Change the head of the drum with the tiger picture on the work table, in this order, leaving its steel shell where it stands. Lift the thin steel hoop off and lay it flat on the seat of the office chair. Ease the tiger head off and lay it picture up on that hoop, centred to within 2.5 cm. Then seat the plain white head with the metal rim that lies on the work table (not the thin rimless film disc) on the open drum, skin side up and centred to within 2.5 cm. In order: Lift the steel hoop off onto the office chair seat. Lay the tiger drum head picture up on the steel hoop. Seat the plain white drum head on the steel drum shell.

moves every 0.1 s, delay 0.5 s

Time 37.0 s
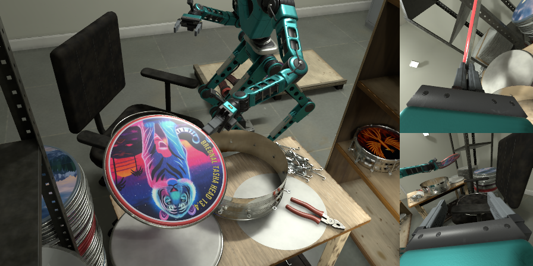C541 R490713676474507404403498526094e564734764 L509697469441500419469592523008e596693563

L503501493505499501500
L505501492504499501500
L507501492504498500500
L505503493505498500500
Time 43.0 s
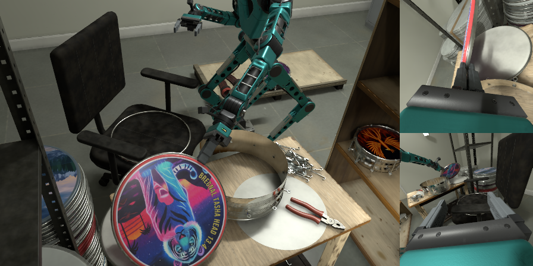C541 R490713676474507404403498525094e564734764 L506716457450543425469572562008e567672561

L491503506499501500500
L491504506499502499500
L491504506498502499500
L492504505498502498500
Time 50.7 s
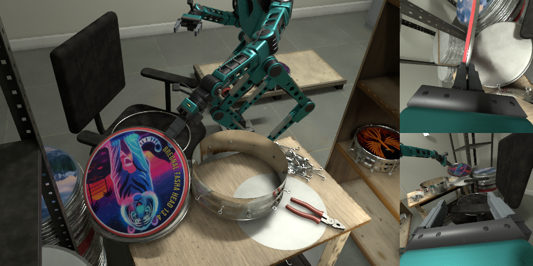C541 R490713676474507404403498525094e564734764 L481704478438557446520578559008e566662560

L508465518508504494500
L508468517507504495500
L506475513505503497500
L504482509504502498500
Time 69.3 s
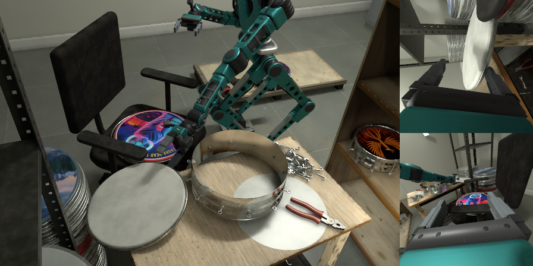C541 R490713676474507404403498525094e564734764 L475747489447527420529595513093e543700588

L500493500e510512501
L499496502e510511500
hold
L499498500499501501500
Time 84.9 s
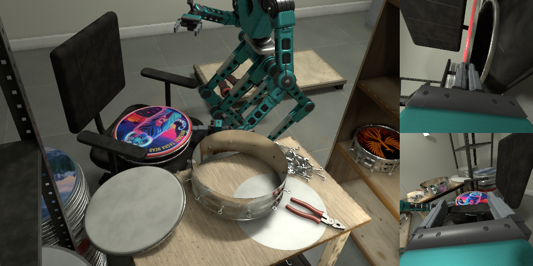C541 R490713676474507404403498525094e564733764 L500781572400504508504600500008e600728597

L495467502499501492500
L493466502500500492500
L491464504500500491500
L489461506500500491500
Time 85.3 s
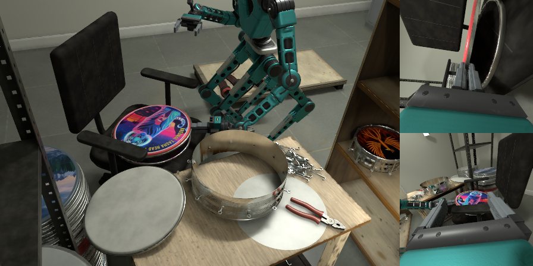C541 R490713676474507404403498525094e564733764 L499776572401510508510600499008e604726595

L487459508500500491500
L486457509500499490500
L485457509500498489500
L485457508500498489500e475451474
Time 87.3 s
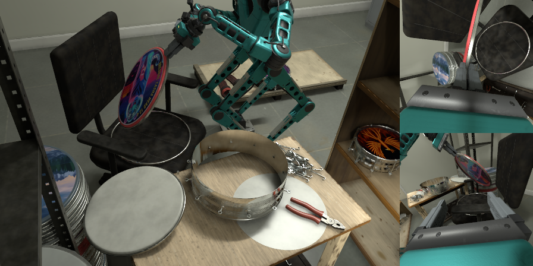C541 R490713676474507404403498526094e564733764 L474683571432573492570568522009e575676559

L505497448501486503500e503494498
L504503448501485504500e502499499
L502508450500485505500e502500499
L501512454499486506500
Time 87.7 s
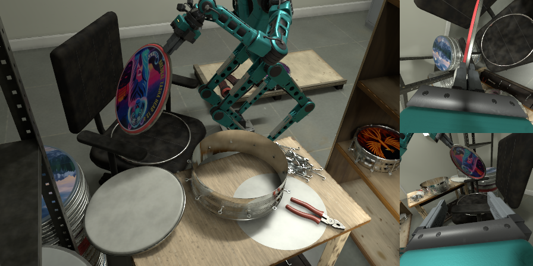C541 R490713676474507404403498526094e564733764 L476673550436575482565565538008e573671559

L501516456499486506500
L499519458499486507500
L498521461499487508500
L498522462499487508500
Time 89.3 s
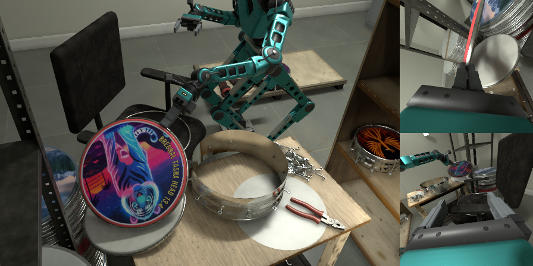C541 R490713676474507404403498526094e564733764 L476705485443542429497585553009e571684562

L499511499e487508511
L499504501
hold
hold
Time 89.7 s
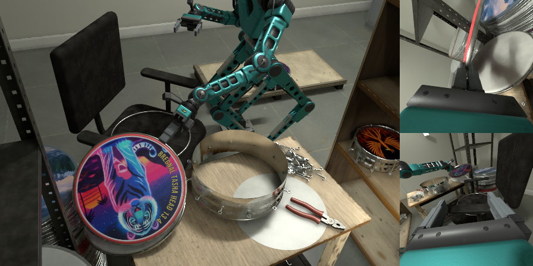C541 R490713676474507404403498525094e564733764 L475717480446528421486590541009e562694570

L500500500501501499500
L500500500503501499500
L499500499504501499500
L499500499503501498500e498497499
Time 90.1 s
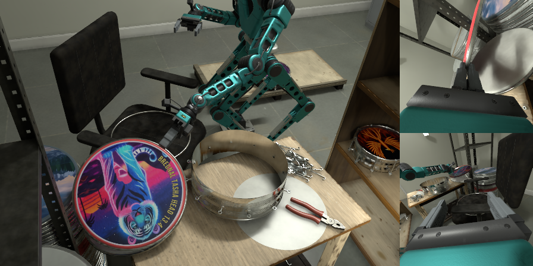C541 R490713676474507404403498525094e564733764 L475721480447524418484592537009e557697574

L500500500503502498500
L500500500504502499500
L500499499504501499500e497495500
L499499499
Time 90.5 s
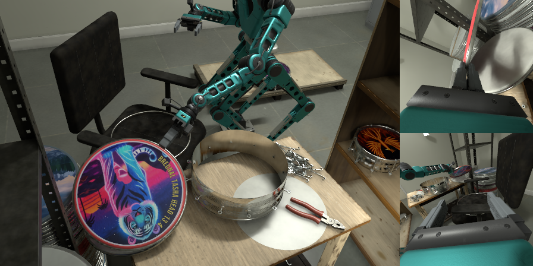C541 R490713676474507404403498525094e564733764 L475721480447527420486591540008e558697574

L498497498503500501500
L499496496504499503500
L499495495503498503500
L499495496502498503500
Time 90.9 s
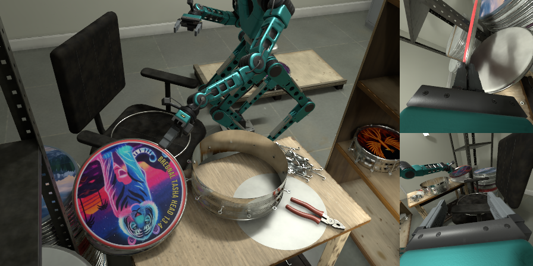C541 R490713676474507404403498525094e564733764 L475721479446533422489589545008e557695573

L499494496502499503500
L499494495502499504500
L498494495502498503500
L498495497502499503500
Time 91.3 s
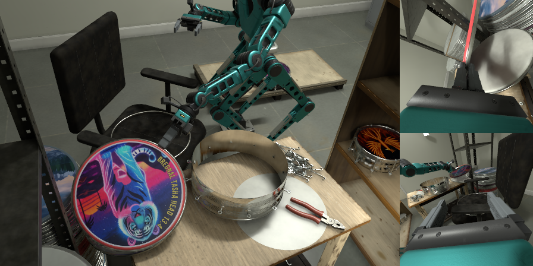C541 R490713676474507404403498525094e565733764 L474720478446534423487587548008e555692573

L499497498
L500499499499500501500
hold
hold
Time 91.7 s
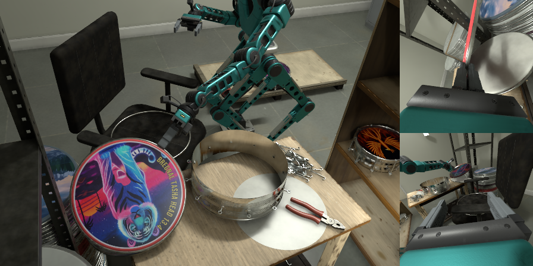C541 R490713676474507404403498526094e565733764 L474717476447535423482584551008e551687573

L502498497500499502500
L504497495500498504500
L505496495501498504500
L505496495501498504500
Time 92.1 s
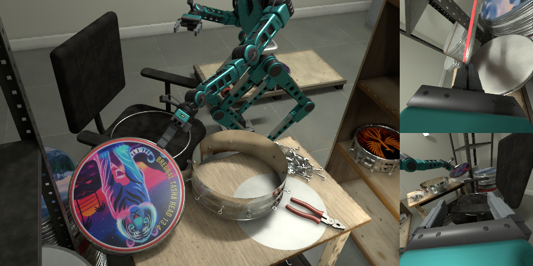C541 R490713676474507404403498525094e565733764 L474717475447535423480583551008e550686573

L504496495500498504500
L504498496500498504500
L504500497501499503500
L504503498500499502500
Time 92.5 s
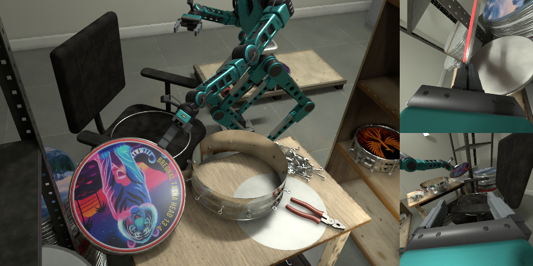C541 R490713676474507404403498525094e565733764 L475716474447534422476582552008e550686573

L503505500500499502500
L502506501
L501504502
L499502504499500501500
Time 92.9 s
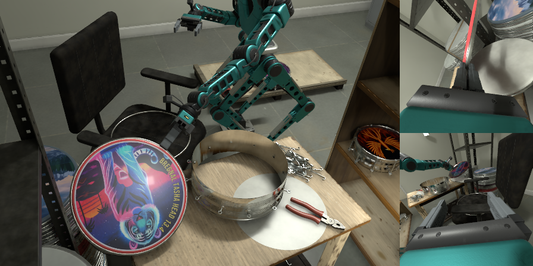C541 R490713676474507404403498525094e565733764 L477715472447533421470580553008e551686572

L498500505e502512502
L498500505e501511504
L498500505e502510503
L499500505e504509502
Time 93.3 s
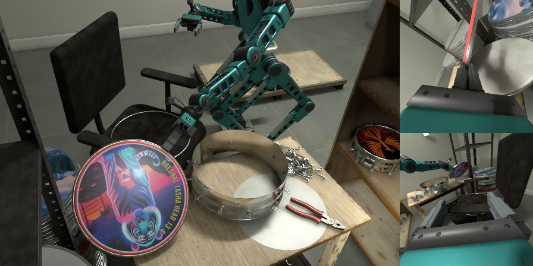C541 R490713676474507404403498525094e565733764 L478717472448532421469579553008e552687572

L500500505e505509502
L500500505e505509501
L499500505e504508502
L499500505e503508503
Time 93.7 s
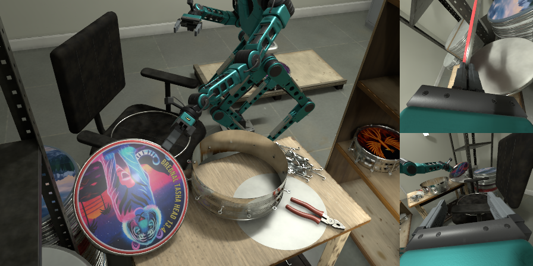C541 R490713676474507404403498525094e564733764 L477718474448532420468579552008e553691573

L500499505e502508502
L501499504e502508503
L500499504
L500500504
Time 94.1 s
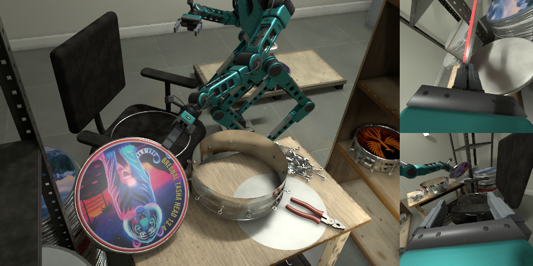C541 R490713676474507404403498525094e564733764 L477718476448531420468579552008e555696575

L500500503
hold
L499500501500501501500
hold
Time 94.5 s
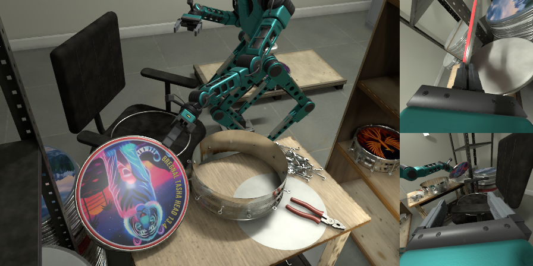C541 R490713676474507404403498525094e564733764 L478718478448532421468579552008e556699576

hold
hold
L500500501
L500500503
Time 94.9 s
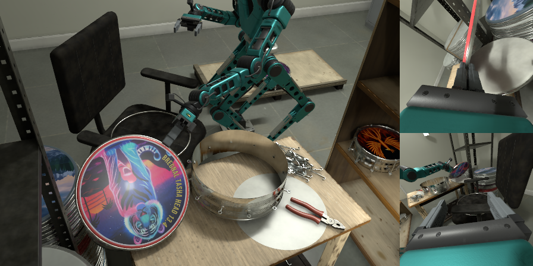C541 R490713676474507404403498525094e564733764 L478718479448531421468579552008e556700577

L500499504
L500499504
L500499503
L499500503
L500500504500501501500
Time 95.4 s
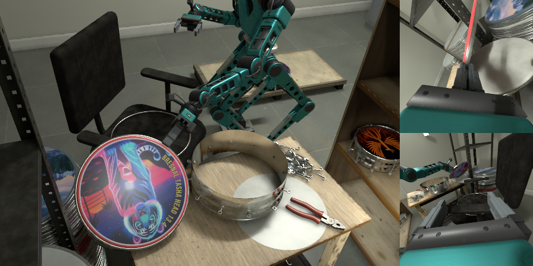C541 R490713676474507404403498525094e564733764 L478718479448531421468579552008e556700577

L500499504
L500498503
L500499503
hold
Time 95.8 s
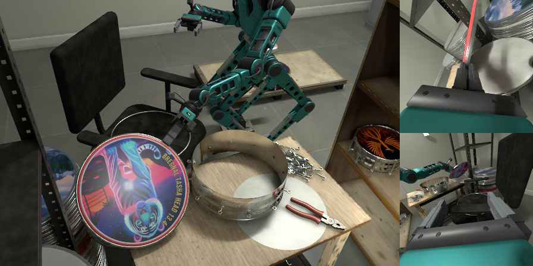C541 R490713676474507404403498525094e564733764 L478718481448531421468579552008e557702577

hold
hold
L499499500
L498499500
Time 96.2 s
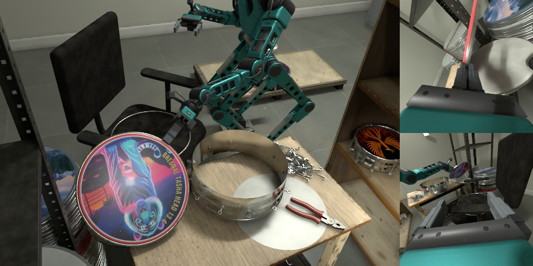C541 R490713676474507404403498525094e564733764 L478718482447532421468579553008e558704578

L497500501
L497500501
hold
hold
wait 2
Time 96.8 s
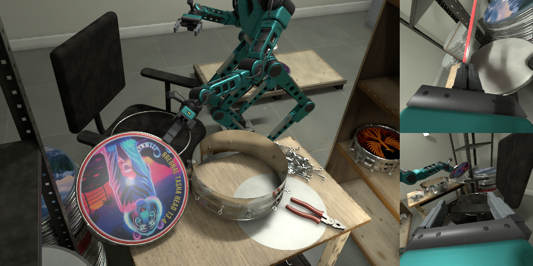C541 R490713676474507404403498525094e564733764 L477718482447532421468579553008e558703578

hold
L500501500
hold
L500501500
L500501500
L500501500
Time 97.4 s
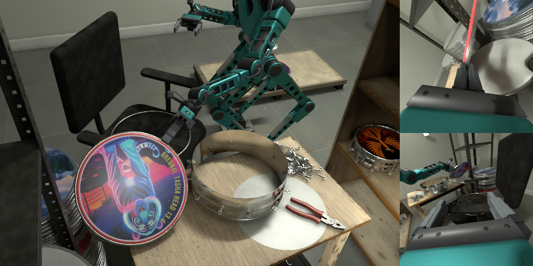C541 R490713676474507404403498525094e564733764 L477718483447532421468579553008e557703578

L500501500
hold
hold
hold
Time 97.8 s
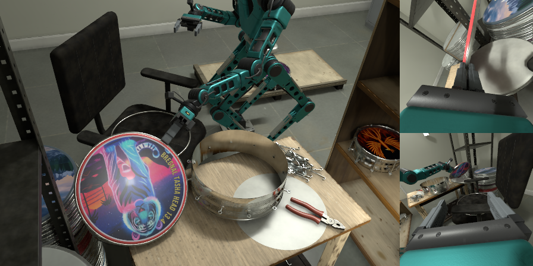C541 R490713676474507404403498525094e564733764 L476719483447531421468579553008e557703578

L502500498
L504498496
L505494493
L505489492
L505485492500500499500
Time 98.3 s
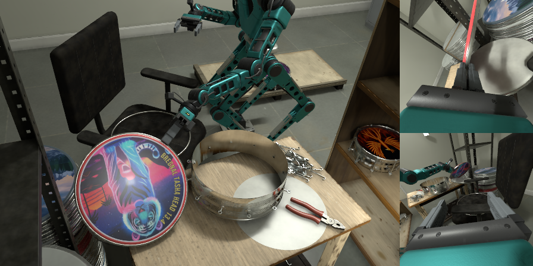C541 R490713676474507404403498525094e564733764 L476719483447531421468579553008e557703579

L504481495501500498500
L503475499503502496500
L502471503506503494500
L502469506507504493500
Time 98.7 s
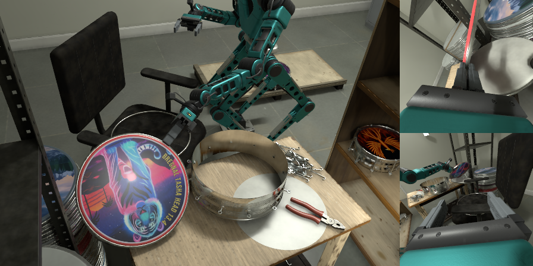C541 R490713676474507404403498525094e564733764 L478718480447532421468579553008e558703577

L501470509506506492500
L501471511505507492500
L500473514504507492500
L500475516503508492500
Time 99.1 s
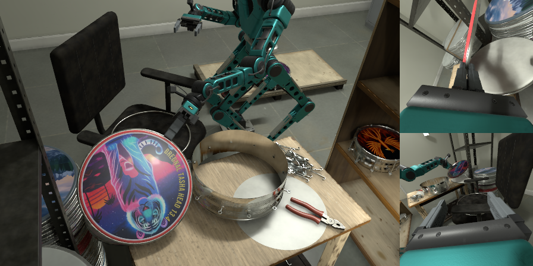C541 R490713676474507404403498525094e564733764 L480709479447538424473578557008e559699574

L499476517503509492500
L499476517503509493500
L499477518502509493500
L500478520502509492500
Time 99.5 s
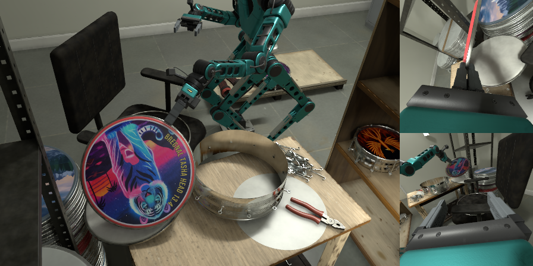C541 R490713676474507404403498525094e564733764 L480696484447552433488574566008e558692570

L500479522502510492500
L500481524501511493500
L500483526500511494500
L499485528499512494500
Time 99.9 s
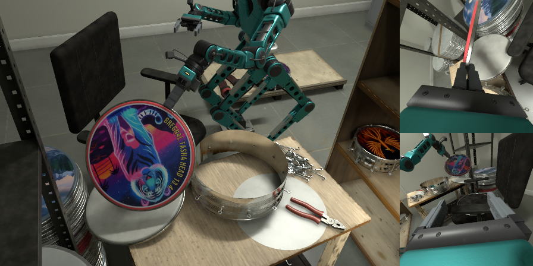C541 R490713676474507404403498525094e564733764 L480685491446562443507570571008e557685569

L499486530499512495500
L499488532499512495500
L499489533498513495500
L499491534497513496500
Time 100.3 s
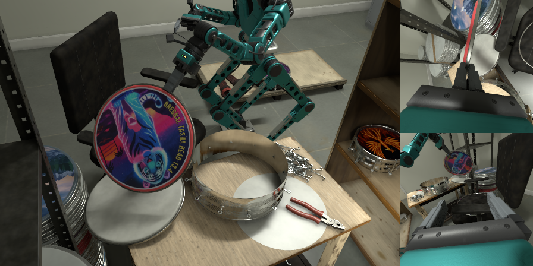C541 R490713676474507404403498525094e564733764 L480677501446570454527566570008e555680568

L499493535498513496500e501501499
L498496537498514497500e499504501
L498497538498514498500e498507503
L497501539498514498500e498509504
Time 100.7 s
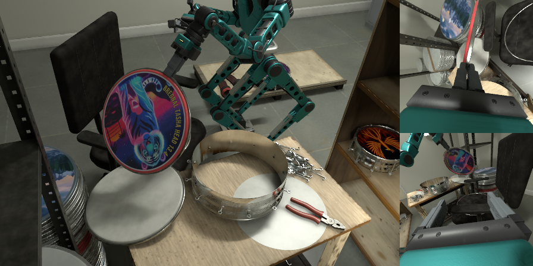C541 R490713676474507404403498525094e564733764 L479671515445575463545564562008e554679568

L496503540497514498500e499510504
L496505541497514500500
L496508542498513501500e504512502
L496511541498513501500e510510498
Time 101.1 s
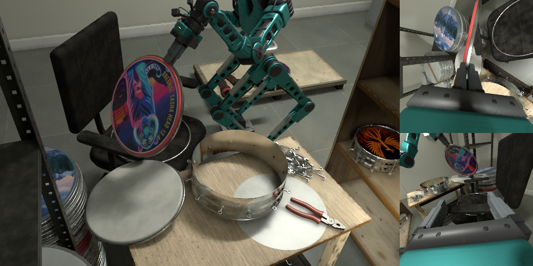C541 R490713676474507404403498525094e564733764 L479668531442577473560563549008e554680569

L495514540498514501500e513507495
L494521536498514501500e513512498
L494528531499513502500
L493535524499513503500
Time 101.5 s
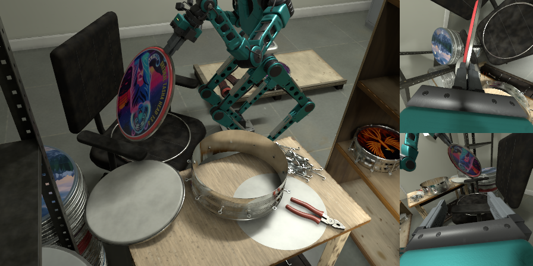C541 R490713676474507404403498525094e564733764 L476670551439577483571563531008e554686571

L493540516499511503500
L493542511499510503500
L494542508500509503500
L497540505500506503500
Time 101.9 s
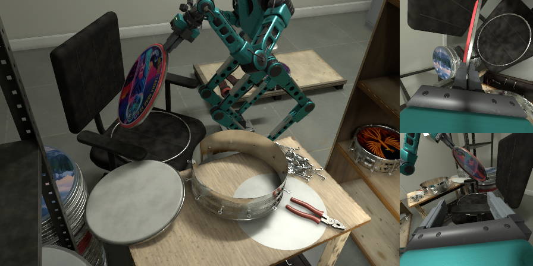C541 R490713676474507404403498525094e564733764 L474678566436576493575565515008e558690570

L499537503500504503500
L501533502
L502529500500500501500
L503526500500500502500
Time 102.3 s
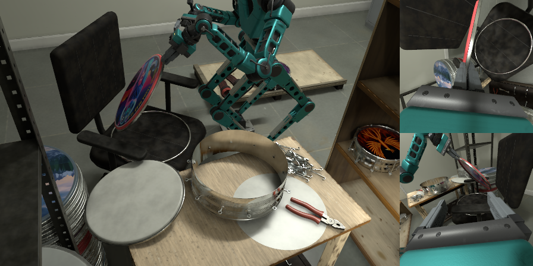C541 R490713676474507404403498525094e564733764 L471696573432573503573568501008e565701573

L503525500
L503523500500500501500
L502519500
L502510500
